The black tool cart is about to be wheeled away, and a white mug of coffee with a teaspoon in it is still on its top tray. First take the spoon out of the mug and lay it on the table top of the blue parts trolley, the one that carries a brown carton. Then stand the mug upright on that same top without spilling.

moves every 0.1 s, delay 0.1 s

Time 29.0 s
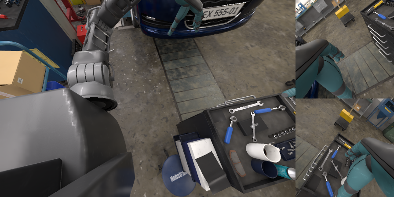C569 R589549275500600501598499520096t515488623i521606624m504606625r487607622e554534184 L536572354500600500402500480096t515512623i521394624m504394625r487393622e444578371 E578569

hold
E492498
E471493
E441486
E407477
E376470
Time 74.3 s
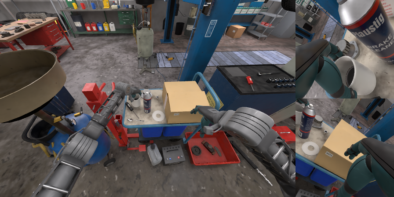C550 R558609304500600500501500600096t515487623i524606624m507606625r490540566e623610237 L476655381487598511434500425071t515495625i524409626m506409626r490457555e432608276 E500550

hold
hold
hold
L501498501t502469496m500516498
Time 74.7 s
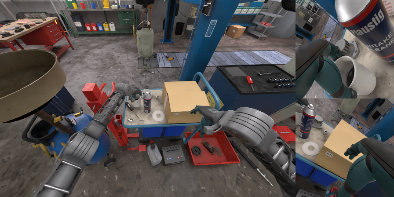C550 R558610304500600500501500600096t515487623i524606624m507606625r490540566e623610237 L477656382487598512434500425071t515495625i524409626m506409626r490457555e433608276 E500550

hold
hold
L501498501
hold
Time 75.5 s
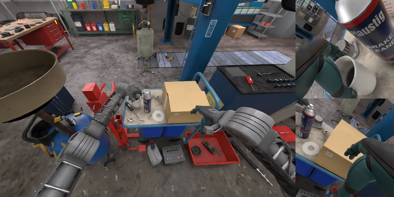C550 R558610304500600500501500600096t515487623i524606624m507606625r490540566e623610237 L477656382487598512434500425071t516495625i524409626m506409626r490457555e434607276 E500550

L501504502
L501504502500500501500
L501504502
L501504502
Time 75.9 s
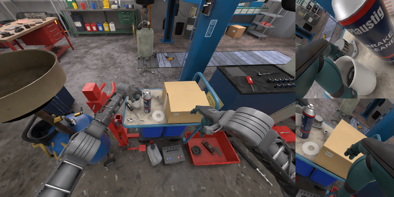C550 R558610304500600500501500600096t515487623i524606624m507606625r490540566e623610237 L477658382487598512434500425071t516495625i524409626m506409626r490457555e435607276 E500550

L500505501
L500504500
L500504500
L500504500
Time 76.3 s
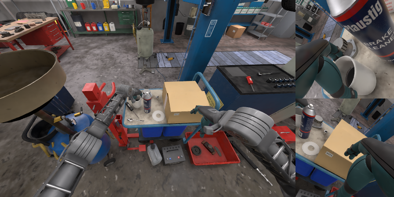C550 R558610304500600500501500600096t515487623i524606624m507606625r490540566e623610237 L478660383486598512434500425071t516495625i524409626m506409626r490457555e436607276 E500550

L500504501
L500504501
L500498500
hold
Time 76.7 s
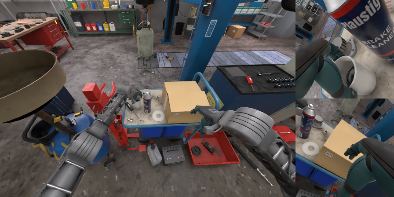C550 R558610304500600500501500600096t515487623i524606624m507606625r490540566e623610237 L478661383486598512434500425071t516496624i524409626m506410626r490457555e437607276 E500550

hold
hold
hold
hold
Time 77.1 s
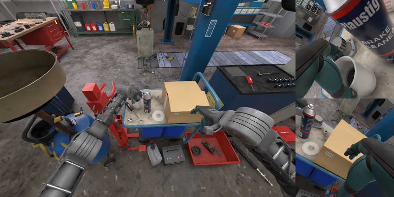C550 R558610304500600500501500600096t515487623i524606624m507606625r490540566e623610237 L478661383486598512434500425071t516496624i524410626m506410626r490457555e436607276 E500550

L500500501t500477498i499512500m500511499
Lt500493500i500503500m500503500
Lt500501500i500499500m500499500
Lt500503500i500496500m500496500
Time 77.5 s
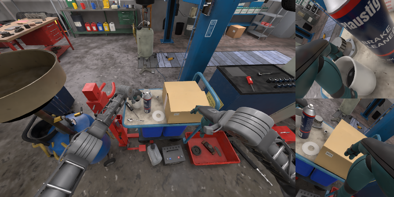C550 R558610304500600500501500600096t515487623i524606624m507606625r490540566e623610237 L478661383486598512434500425072t516496624i524409626m506410626r490457555e437607276 E500550

Lt500506500i500494500m500494500
Lt500511500i499490500m500487500r500502505
Lt500511499i499494500m500491499r500501505
Lt499506499i500496499m500495499r500501505
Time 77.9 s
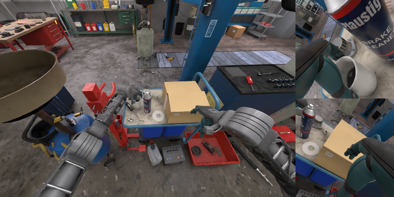C550 R558610304500600500501500600096t515487623i524606624m507606625r490540566e623610237 L478661383486598512434500425087t516504624i524402626m506402626r490457556e437607276 E500550

L501498499i500499500r500501505
L502490499r500501505
L503479497i500499500r500501504
L504466495
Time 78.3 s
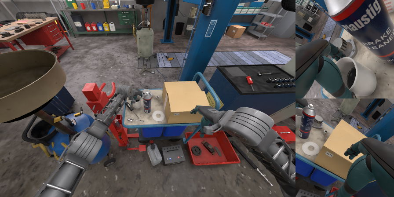C550 R558610304500600500501500600096t515487623i524606624m507606625r490540566e623610237 L478659383486598512434500425096t515510624i524397625m506397625r490459563e436607276 E500550

L504459491t500503499i500497499m500496500r500501501
L501458480
L495463468
L488472456499500499500
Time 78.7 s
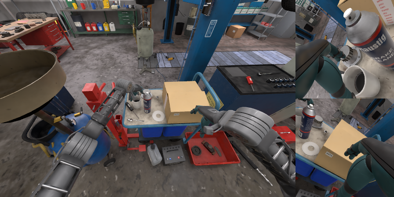C550 R558609304500600500501500600096t515487623i524606624m507606625r490540566e623610237 L479644378486598512434500425096t515512623i524396625m506394625r490460566e430608275 E500550

L484479449
L483483446
L483484446
L483484446
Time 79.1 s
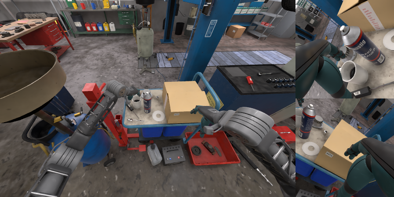C550 R558610304500600500501500600096t515487623i524606624m507606625r490540566e623610237 L473634359486598513434501425096t515513623i524394624m506394625r490460566e414617267 E500550

L482483446e465507476
L482483446
L482483447
L482483447
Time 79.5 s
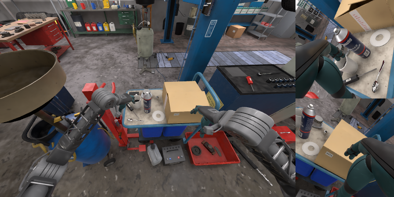C550 R558610304500600500501500600096t515487623i524606624m507606625r490540566e623610237 L465627338486598513434501425096t515513623i524394624m506394625r490460566e399621257 E500550

L482482447
L482483448
L484485452
L487488463
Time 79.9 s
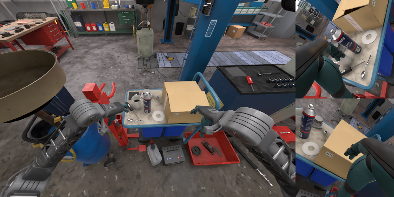C550 R558610304500600500501500600096t515487623i524606624m507606625r490540566e623610237 L458620316486598513434500425096t515513623i524394624m506394625r490460566e388621247 E500550

L492491475
L496496488
L499499496499500499500
hold
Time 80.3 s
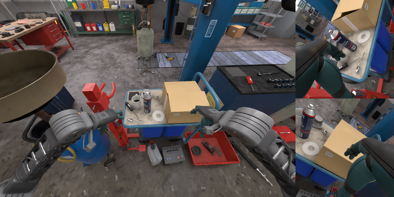C550 R558610304500600500501500600096t515487623i524606624m507606625r490540566e623610237 L454617305486598513434500425096t515513623i524394624m506394625r490460566e382620241 E500550

hold
hold
hold
hold
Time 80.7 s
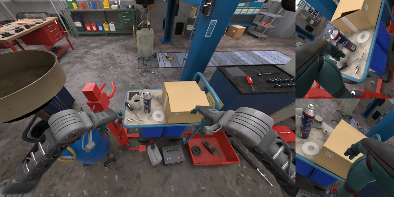C550 R558610304500600500501500600096t515487623i524606624m507606625r490540566e623610237 L454617305487598512434500425096t515513623i524394624m506394625r490460566e382620241 E500550

hold
hold
hold
hold
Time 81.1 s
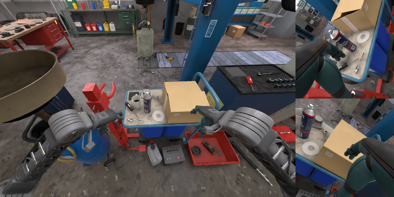C550 R558610304500600500501500600096t515487623i524606624m507606625r490540566e623610237 L454617305486598512434500425096t515513623i524394624m506394625r490460566e382620241 E500550

hold
hold
hold
hold
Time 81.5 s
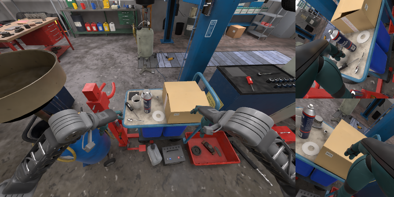C550 R558610304500600500501500600096t515487623i524606624m507606625r490540566e623610237 L454617305487598512434500425096t515513623i524394624m506394625r490460566e382620241 E500550

hold
hold
hold
hold
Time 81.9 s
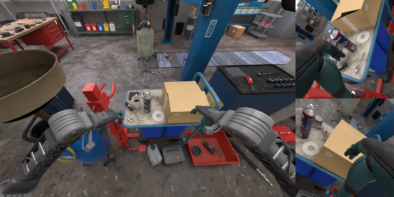C550 R558610304500600500501500600096t515487623i524606624m507606625r490540566e623610237 L454617305487598512434500425096t515513623i524394624m506394625r490460566e382620241 E500550

hold
hold
hold
hold
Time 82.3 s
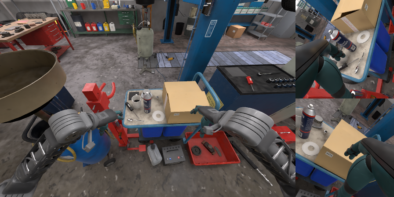C550 R558610304500600500501500600096t515487623i524606624m507606625r490540566e623610237 L454617305487598512434500425096t515513623i524394624m506394625r490460566e382620241 E500550

hold
hold
hold
hold
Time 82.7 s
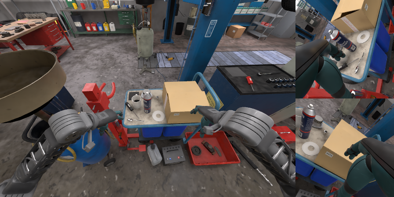C550 R558610304500600500501500600096t515487623i524606624m507606625r490540566e623610237 L454617305487598512434500425096t515513623i524394624m506394625r490460566e382620241 E500550

hold
hold
hold
hold
